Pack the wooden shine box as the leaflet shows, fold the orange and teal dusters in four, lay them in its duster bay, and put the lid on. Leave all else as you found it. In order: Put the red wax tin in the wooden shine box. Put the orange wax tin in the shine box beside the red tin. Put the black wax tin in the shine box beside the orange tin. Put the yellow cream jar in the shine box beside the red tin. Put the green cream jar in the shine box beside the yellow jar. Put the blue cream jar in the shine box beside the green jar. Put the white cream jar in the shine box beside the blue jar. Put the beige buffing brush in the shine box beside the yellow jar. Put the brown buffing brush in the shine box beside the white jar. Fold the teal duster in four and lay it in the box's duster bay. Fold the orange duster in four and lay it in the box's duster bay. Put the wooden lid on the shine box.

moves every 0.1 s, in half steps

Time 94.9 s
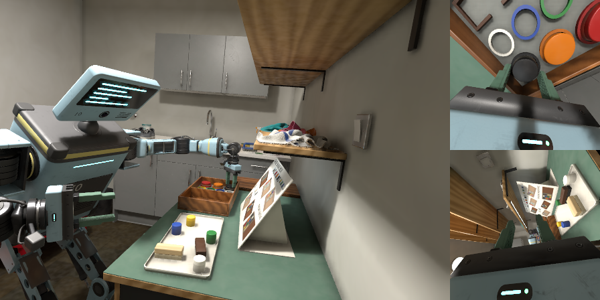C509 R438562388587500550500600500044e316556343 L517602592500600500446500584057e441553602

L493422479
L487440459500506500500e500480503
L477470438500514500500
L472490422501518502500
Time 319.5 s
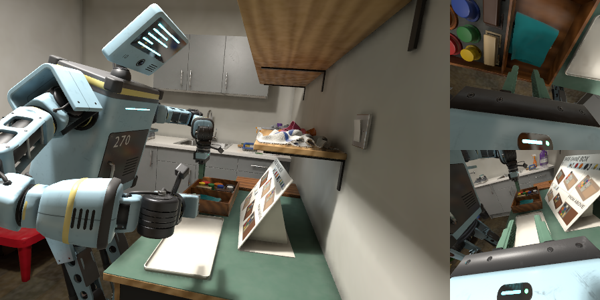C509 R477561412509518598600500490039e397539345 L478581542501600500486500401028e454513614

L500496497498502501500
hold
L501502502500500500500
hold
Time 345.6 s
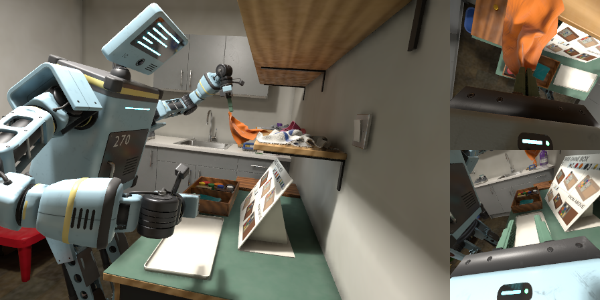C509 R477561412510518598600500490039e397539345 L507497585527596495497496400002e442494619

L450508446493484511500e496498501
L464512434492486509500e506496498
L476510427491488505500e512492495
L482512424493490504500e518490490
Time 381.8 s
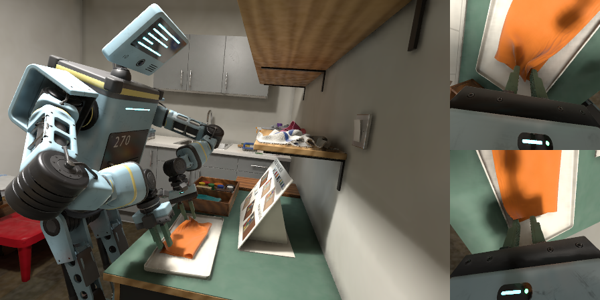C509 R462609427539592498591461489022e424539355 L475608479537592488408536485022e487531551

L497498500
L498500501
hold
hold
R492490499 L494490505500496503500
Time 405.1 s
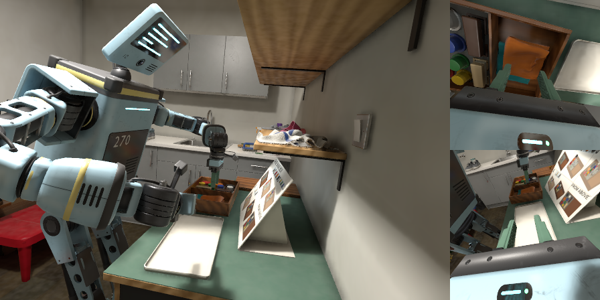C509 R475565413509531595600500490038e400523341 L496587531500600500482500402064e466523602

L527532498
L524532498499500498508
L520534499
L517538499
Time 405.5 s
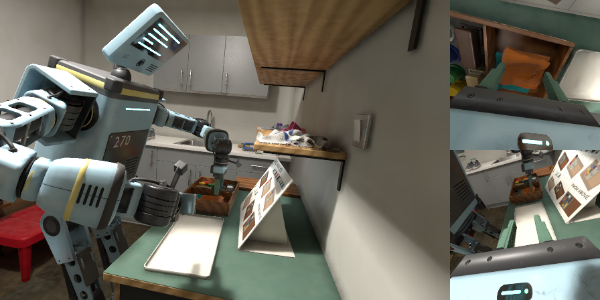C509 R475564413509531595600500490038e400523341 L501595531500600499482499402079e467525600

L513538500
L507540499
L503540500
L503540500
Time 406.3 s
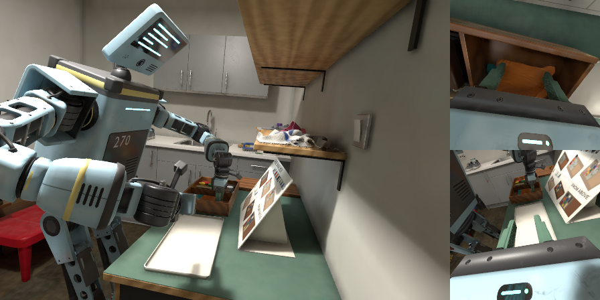C509 R475565413509531595600500490038e400524341 L503609530500600499482500402079e468532596

hold
hold
hold
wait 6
L498490501
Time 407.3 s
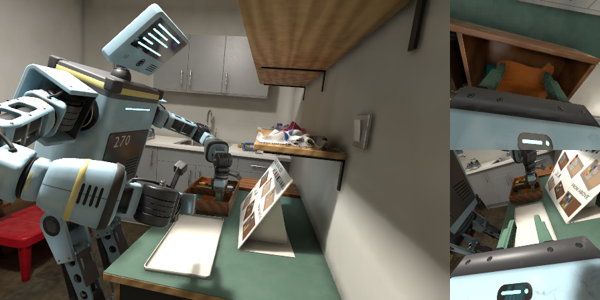C509 R475565413509531595600500490038e400524341 L503609530500600499482499402079e468533596

L500472503501500502497
L501450502
L500434503502500499497e500466513
L498428510500500497500
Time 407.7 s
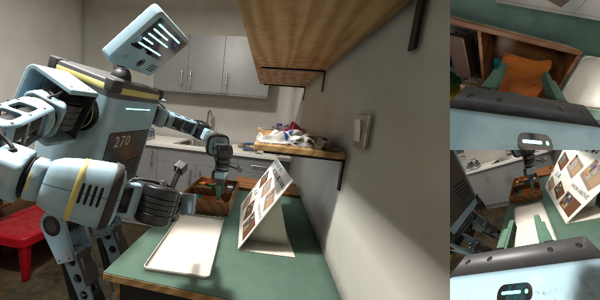C509 R475564413509531595600500490038e400523341 L503598531501600500482500402073e468528598

L497430515499500496496
L497434521498500494500
L498434525498500491496
L496434527498500491500
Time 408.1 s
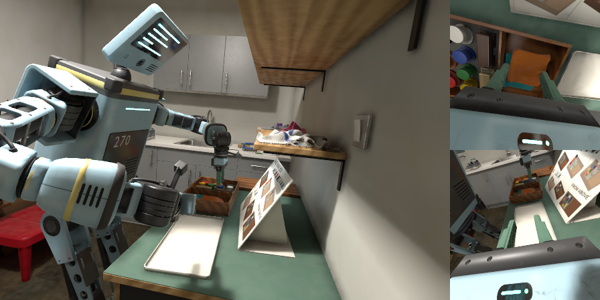C509 R475565413509531595600500490038e400523341 L502583536507600499482500402065e464522604

L495436528500500490496
L496436527500500490500
L496436527498500491497
L498442525498500491500
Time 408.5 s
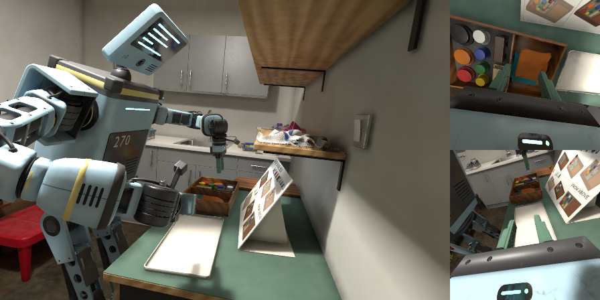C509 R475565413509531595600500490038e400523341 L501569542514599497482500402058e457516611

L497450521498500494500
L497462515499500496500
L499474511
L499488506
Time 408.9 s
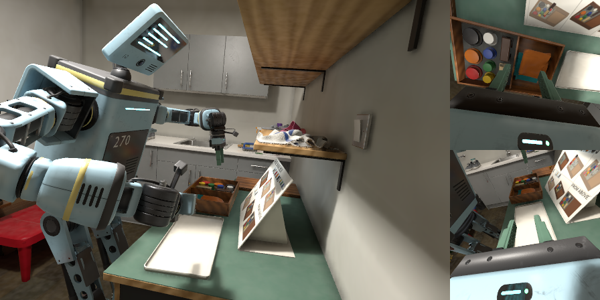C509 R475565413509531595600500490038e400523341 L500562545517598497482500402058e453513614

hold
hold
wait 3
B500503500
B500506500
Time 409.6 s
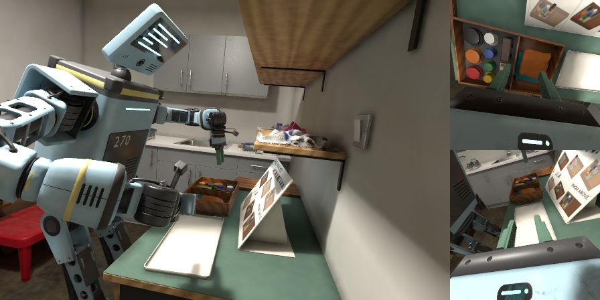C509 R475565414509531595600500490038e400523341 L500562545517599497482500402058e453513614

B500510500
B500513500
B500516500
B500518500
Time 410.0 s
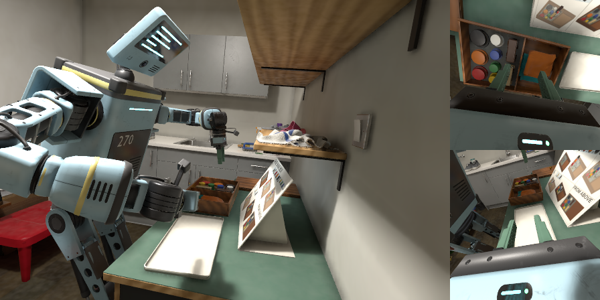C509 R476565420509531595600500490038e401523346 L502562551517599497482500402058e454513620

B500521500
B500524500
B501527500
B501529500
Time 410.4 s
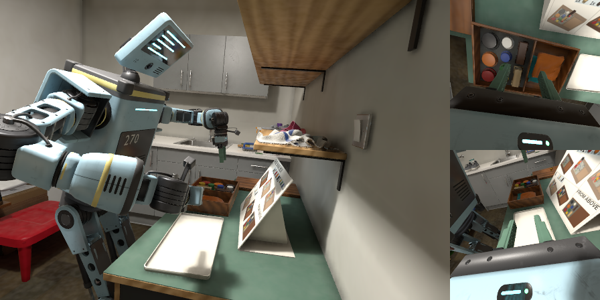C509 R478565430509531595600500490038e403523356 L504562562517599497482500402058e456513629

L501500502 B500531500
B500533500
B500535500
B501536500
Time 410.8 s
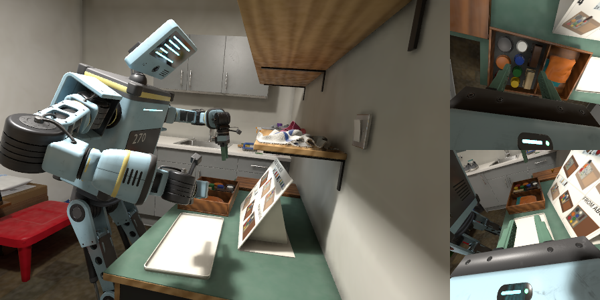C509 R481565445509531595600500490038e405523370 L506562576517599497482500402058e459513643

B501537500
B501538500
B500539500
B500540500
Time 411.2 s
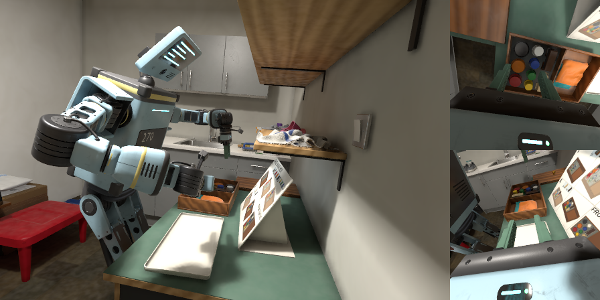C509 R484565461509531595600500490038e409523386 L510562592517599497482500402058e462513659

B500540500
B500540500
B501540500
B501539500
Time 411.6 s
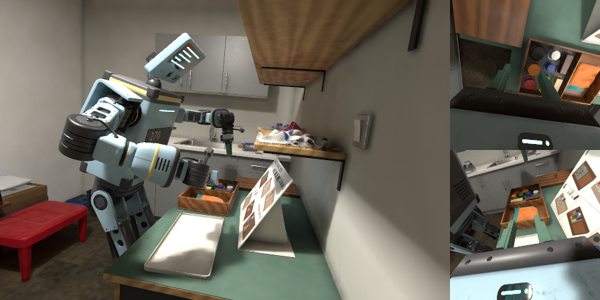C509 R487565478509531595600500490038e412523403 L513562609517599497482500402058e465513676

B500538500
B500537501
B500536501
B501534500
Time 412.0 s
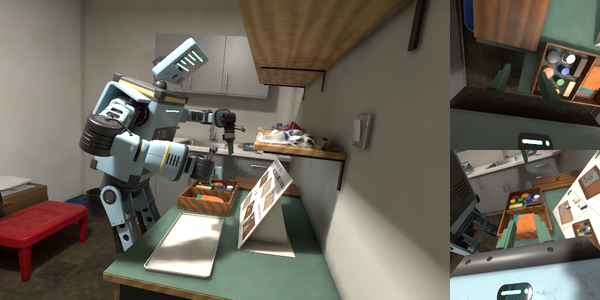C509 R491564494509531595600500490038e415523419 L516562625517599497482500402058e468513692

B501532499
B500530500
B500528500
B500526500
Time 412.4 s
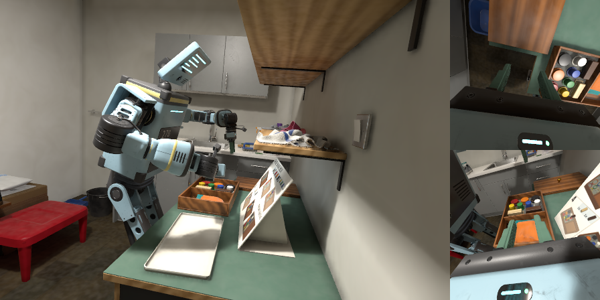C509 R493564506509531595600500490038e418523432 L518562638517599497482500402058e471513705

B500523500
B500520500
B501517500
B501514500
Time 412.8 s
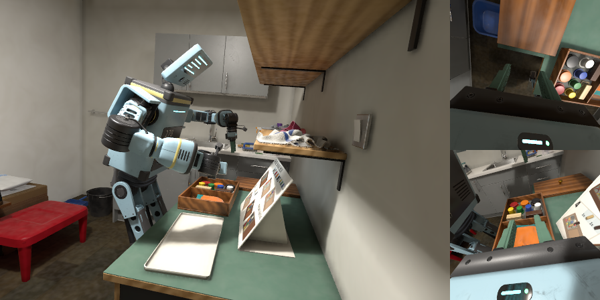C509 R495564514509531595600500490038e419523440 L520562646517599497482500402058e473513714

B500511500
B500508500
B500505500
hold
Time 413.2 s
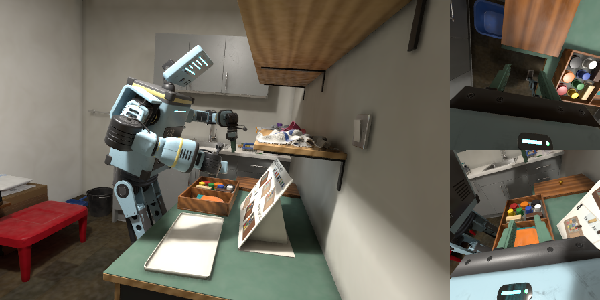C509 R495564517509531595600500490038e420523444 L521562649517599497482500402058e473513718

hold
R499500498 L502502499
R491500495500502500500 L509514498
R480500488503506500503 L519530495499500498500
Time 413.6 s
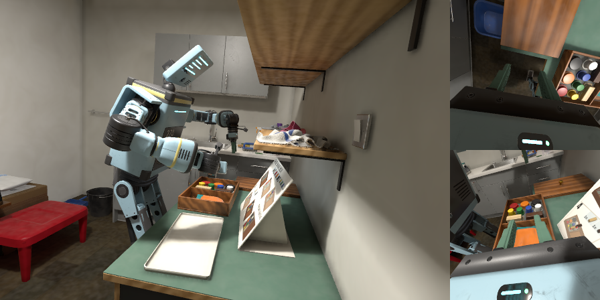C509 R494565516510531595599500489039e419523444 L522564648517599497482500402058e474513717

R468502480504510499500 L531548490500500497500
R460502473504510499500 L538560487500500497500
R456502472506510501500 L541564484499500496500
R454504473506512501500 L544566484499500496500
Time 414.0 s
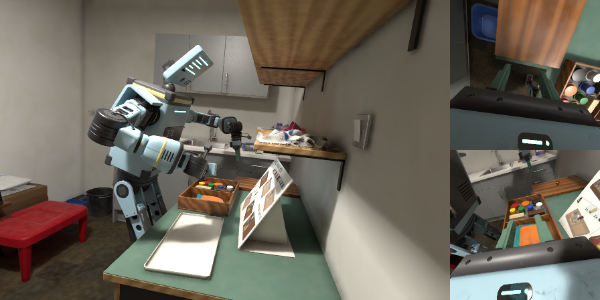C509 R485565511518527595598500481041e409520442 L530577645519598496482500402058e478518714

R450506471506514501500 L545566486501500494500
R445510468506514501504 L547562485499500493500
R441516466507516502500 L553558482
R441522466508516501503 L557552481e532520463
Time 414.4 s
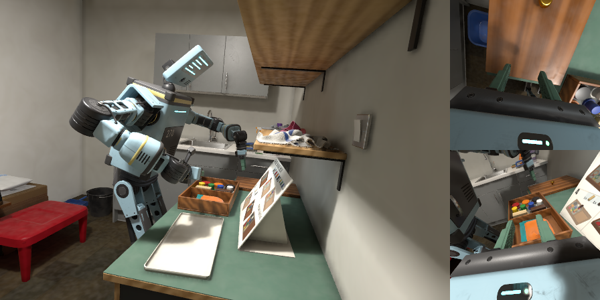C509 R473568504529523593595502470048e396513441 L541590642522598496482500402058e484524707

R441528466507516499500 L558544483500500497500e533516462
R440530469507516499503 L561536483499500496500
R442536470508518501500 L560530484
R443542472508518501504 L561522483
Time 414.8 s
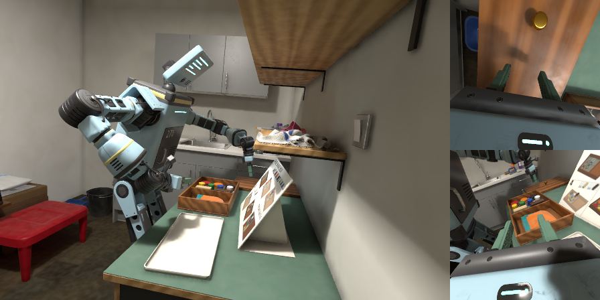C509 R460574497541518590591504458055e388507443 L554597638523597496482500402058e491528699

R444550473506516501500 L561518483
R450552477506516501504 L560516484
R456550482506514501500 L555510485
R463546487506512501500 L549508488
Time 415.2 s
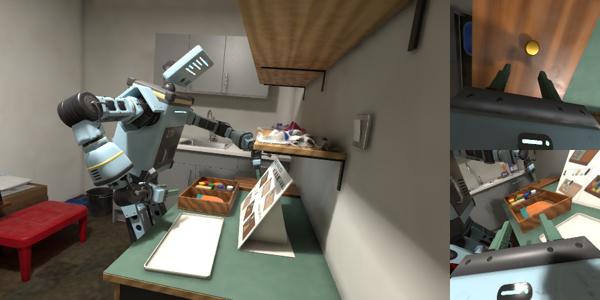C509 R450585493551514585585506448059e387508443 L567600635523597495482500402058e497531689

R473536489506510501500 L536504491
R482524494503506500500 L523504494
R490512498 L513502497
R497504500500502500500
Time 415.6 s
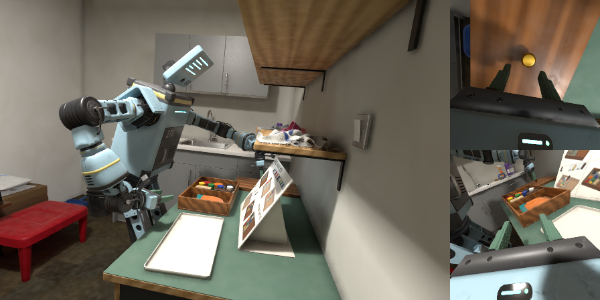C509 R446589491554512583583507445059e389511442 L571601634523597496482500402058e499532683

hold
hold
hold
L506502498500500500496
L515506496500500500490
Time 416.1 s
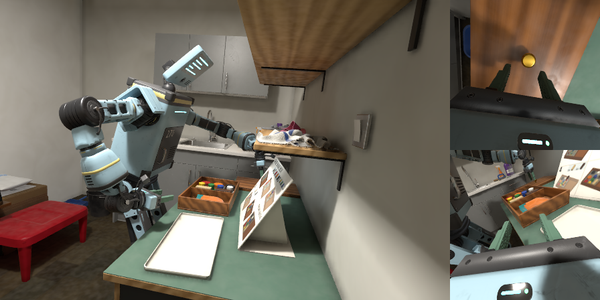C509 R446589491555512583583507444059e389511442 L572601634523597496482500402055e499532683

L522510492
L528514493
L523520494
L516522497502500499496
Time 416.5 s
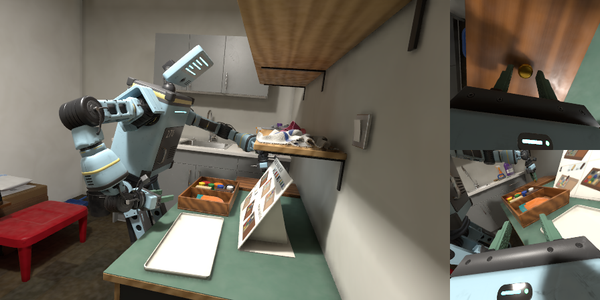C509 R446589491555512583583507444059e389511442 L577604632523597496482500402048e501533677

L509518498
L506512498499500498500
L503506500
L501502502
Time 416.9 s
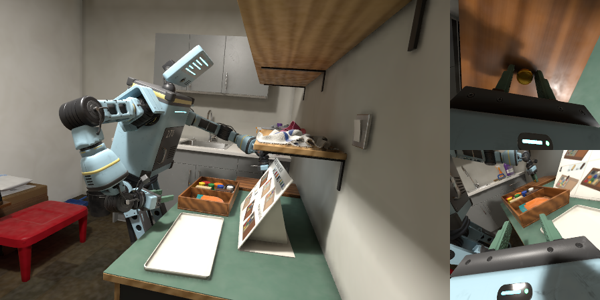C509 R446589491555512583583507444059e389511442 L578607632524597495482500402044e502535675

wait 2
L500500500500500500460
L500500500500500500460
L500500500500500500460
hold
L500500500500500500462
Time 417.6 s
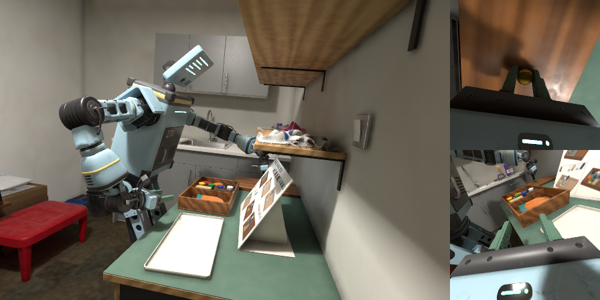C509 R446589491555512583583507444059e389511442 L578607632524597495482500402029e502535675

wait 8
L500494500
L498490501
L497480503
L494474502
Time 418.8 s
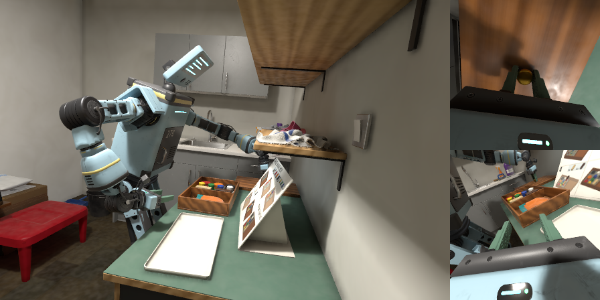C509 R447589492555512583583507444059e389511442 L578606632524597495482500402029e502534676

L488476505
L484480506
L482484507
L484486503
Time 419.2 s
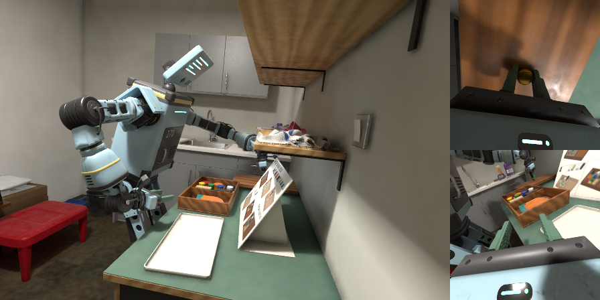C509 R447589491555512583583507444059e388511442 L575602633524597495482500402029e500532680

L488490505
L491492502
hold
hold
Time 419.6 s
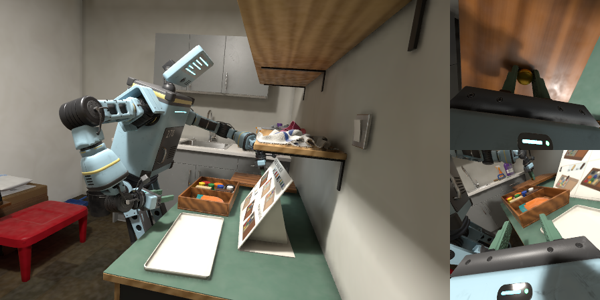C509 R446589491555512583583507444059e389511442 L573600634524597495482500402029e500532683

hold
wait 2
L487494503
L471488506
L453480513
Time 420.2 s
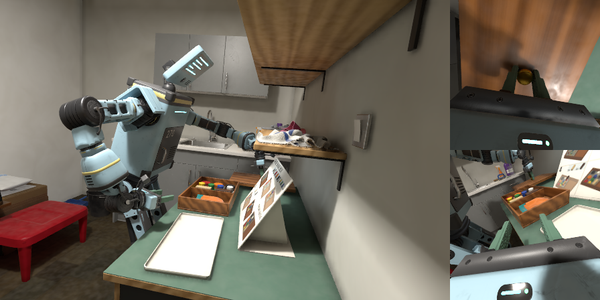C509 R447589491555512583583507444059e389511442 L570600634524597495482500402029e498531685

L443474513e477480548
L439470511501502502500
L439468504500506500500
L437468503498508501500
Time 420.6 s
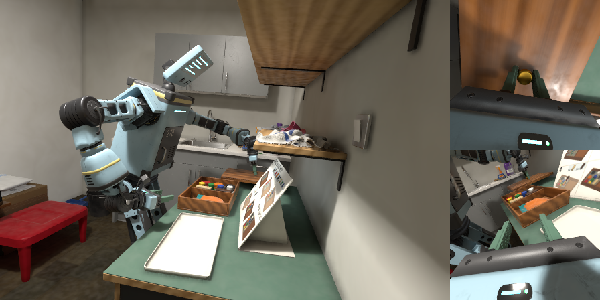C509 R446589492555512583583507444059e389511442 L558594637524597495480500402029e493527696

L439464498498510501500
L444466492501512502500
L447470486501516502500
L462478485500520500500
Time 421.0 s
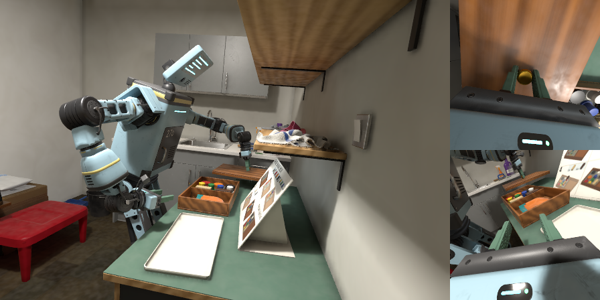C509 R446589492555512583583507444059e389511442 L545588635523597493471500404029e489525702

L476488486500524500500
L480494485498526501500
L482494484498526501500
L482494484500526500500
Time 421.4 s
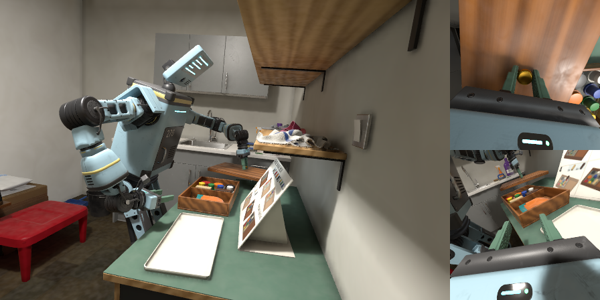C509 R447589492555512583583507444059e389511442 L541586632521597489454500411029e488524703

L482494481500526500500
L483494480500526500500
L483496480500526500500e504492499
L482496481500526500500
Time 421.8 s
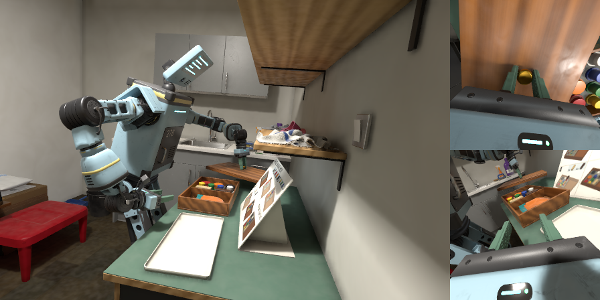C509 R446589491555512583583507444059e389511442 L537586628519597485437500423029e488523703

L482496481500526500500
L481494480500526500500
L481496480498526501500
L479496481498526501500
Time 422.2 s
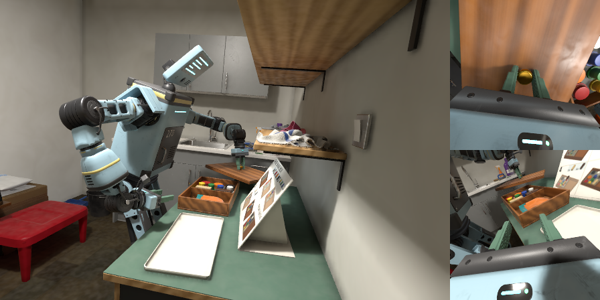C509 R446589491555512583583507444059e389511442 L533585624515597481422500437029e489523702

L479496481500526500500
L478496479500526500500
L478498479500526500500
L476498481499526498500
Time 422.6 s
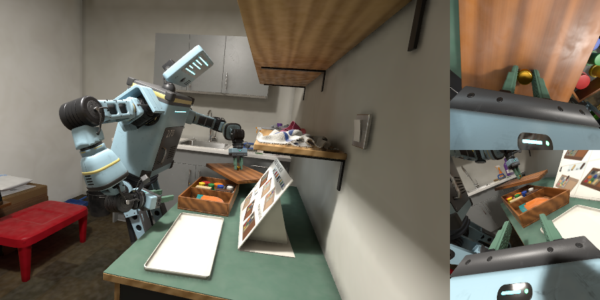C509 R446589491555512583583507444059e389511442 L528585620511597479411500454029e490524701

L475498482500526500500
L475496482500526500500
L474496478500528500500
L472496479500528500500
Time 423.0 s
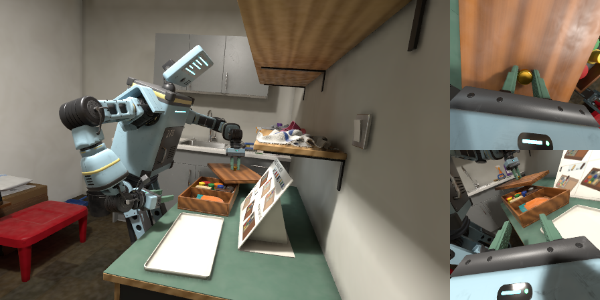C509 R446589492555512583583507444059e389511442 L523585615507597477404500473029e491524700

L472498479498526501500
L472498479498526501500e510496490
L470498476500526500500e511496485
L470496473500526500500e512500483
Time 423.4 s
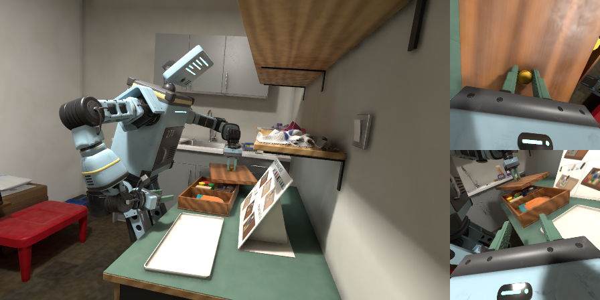C509 R446589492555512583583507444059e389511442 L517585611501597476400500493029e493524697

L470496470500526500500e513502479
L469498463500522500500e517506473
L471498456500516500500e522506467
L472498448500510500500e525508458
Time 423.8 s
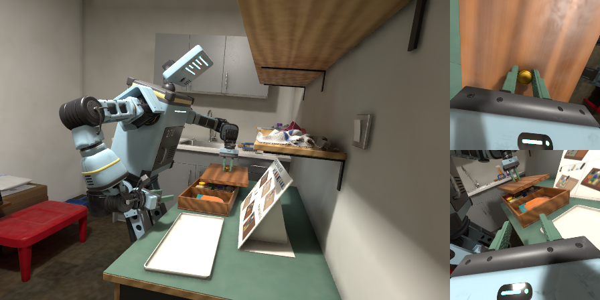C509 R446589492555512583583507444059e389511442 L510585603498597476400500510029e496525692

L474498441500506500500e526510450
L473496436497504500500e525508446
L473498436497504500500
L473500439500504500500
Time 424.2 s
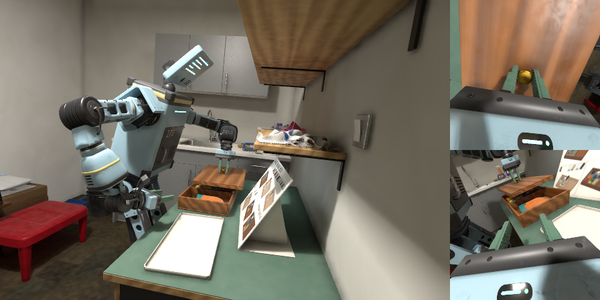C509 R446589491555512583583507444059e389511442 L504585590497597476401500513029e502528680

L473498439500504500500
L475498438500504500500
L476500437500506500500
L476500437
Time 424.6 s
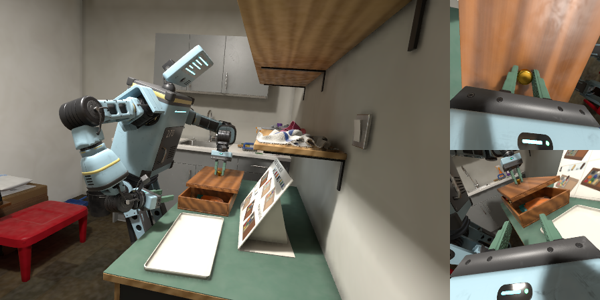C509 R446589492555512583583507444059e389511442 L499586576496597476401500517029e505530666

L479502437
L483504442
L488504451
L492502462
